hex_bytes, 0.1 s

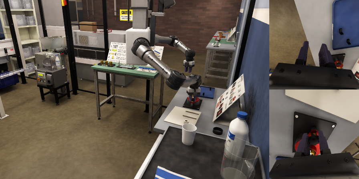R 469 676 1421, 0 100 0, -100 0 -3, 24. L 529 568 1843, 0 100 -1, 69 -1 -72, 30. Camera 746, 0 39 92, 100 -1 0

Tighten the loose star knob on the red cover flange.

8008008008007FE820FF5800800800800800800AE1
